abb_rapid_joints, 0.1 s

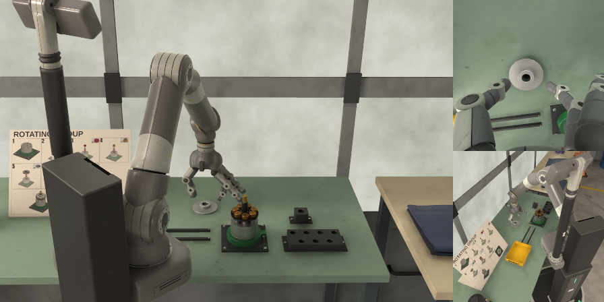R joints -30 30 2 107 -15 50 74, 509 275 61, 0 -1 -100, 58 -81 1, 70, tips 0 -48 176, 30 123 158, 0 45 178, -30 124 157. Torso joints 760. Camera -634 -1078 1088, 61 66 -44, 74 -67 1
MoveAbsJ [-30.3,30.5,1.7,106.6,-14.9,50.2,74.0], vmax, fine, tool0;
g_MoveTo 70.2;
Set_thumb [0.0,-48.1,175.8];
Set_index [30.3,123.3,158.3];
Set_middle [0.0,45.3,178.2];
Set_ring [-30.3,124.3,157.1];
Set_torso [759.8];

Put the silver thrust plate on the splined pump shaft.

MoveAbsJ [-30.4,30.8,1.9,106.7,-14.2,49.6,74.5], vmax, fine, tool0;
g_MoveTo 70.5;
Set_thumb [0.0,-48.2,175.8];
Set_index [30.3,125.1,157.2];
Set_middle [0.0,45.8,178.2];
Set_ring [-30.3,124.4,157.0];
